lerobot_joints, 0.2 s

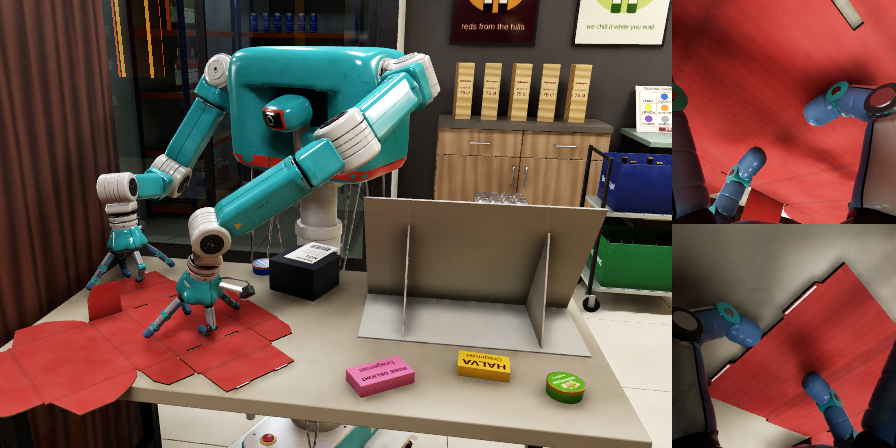R joints 24 21 -24 91 35 -98 -45, 438 -212 6, 3 13 -99, 24 96 13, 43, tips 0 -28 111, 96 0 108, 0 28 111, -97 0 108. L joints 75 22 -101 56 115 -47 -68, 512 66 12, -5 -32 -94, 24 91 -33, 41, tips 0 26 110, 94 0 111, 0 -28 111, -95 0 110. Torso joints 500. Base. Camera 1175 828 535, -79 -52 -31, -55 83 1
{"right_j1.pos": 24.0, "right_j2.pos": 20.9, "right_j3.pos": -23.6, "right_j4.pos": 91.0, "right_j5.pos": 34.9, "right_j6.pos": -97.7, "right_j7.pos": -44.9, "right_grip.pos": 34, "right_thumb_x.pos": 0.0, "right_thumb_y.pos": -28.4, "right_thumb_z.pos": 110.8, "right_index_x.pos": 96.3, "right_index_y.pos": 0.0, "right_index_z.pos": 108.2, "right_middle_x.pos": 0.0, "right_middle_y.pos": 28.2, "right_middle_z.pos": 110.8, "right_ring_x.pos": -96.7, "right_ring_y.pos": 0.0, "right_ring_z.pos": 108.1, "left_j1.pos": 74.8, "left_j2.pos": 22.0, "left_j3.pos": -101.0, "left_j4.pos": 56.2, "left_j5.pos": 115.3, "left_j6.pos": -47.0, "left_j7.pos": -67.8, "left_grip.pos": 32, "left_thumb_x.pos": 0.0, "left_thumb_y.pos": 26.5, "left_thumb_z.pos": 109.6, "left_index_x.pos": 94.0, "left_index_y.pos": 0.0, "left_index_z.pos": 110.6, "left_middle_x.pos": 0.0, "left_middle_y.pos": -27.7, "left_middle_z.pos": 111.2, "left_ring_x.pos": -95.1, "left_ring_y.pos": 0.0, "left_ring_z.pos": 109.6, "t1.pos": 499.9, "forward.pos": 0.0, "left.pos": 0.0, "turn_left.pos": 0.0}

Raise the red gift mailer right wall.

{"right_j1.pos": 25.2, "right_j2.pos": 19.6, "right_j3.pos": -24.4, "right_j4.pos": 89.2, "right_j5.pos": 34.2, "right_j6.pos": -97.3, "right_j7.pos": -44.4, "right_grip.pos": 34, "right_thumb_x.pos": 0.0, "right_thumb_y.pos": -27.6, "right_thumb_z.pos": 111.0, "right_index_x.pos": 96.3, "right_index_y.pos": 0.0, "right_index_z.pos": 108.1, "right_middle_x.pos": 0.0, "right_middle_y.pos": 28.4, "right_middle_z.pos": 110.9, "right_ring_x.pos": -96.3, "right_ring_y.pos": 0.0, "right_ring_z.pos": 108.4, "left_j1.pos": 72.6, "left_j2.pos": 21.4, "left_j3.pos": -99.5, "left_j4.pos": 53.6, "left_j5.pos": 116.6, "left_j6.pos": -47.4, "left_j7.pos": -71.8, "left_grip.pos": 38, "left_thumb_x.pos": 0.0, "left_thumb_y.pos": 34.1, "left_thumb_z.pos": 113.6, "left_index_x.pos": 96.1, "left_index_y.pos": 0.0, "left_index_z.pos": 108.4, "left_middle_x.pos": 0.0, "left_middle_y.pos": -27.8, "left_middle_z.pos": 111.0, "left_ring_x.pos": -96.8, "left_ring_y.pos": 0.0, "left_ring_z.pos": 107.9, "t1.pos": 499.4, "forward.pos": -0.2, "left.pos": 0.0, "turn_left.pos": 0.0}
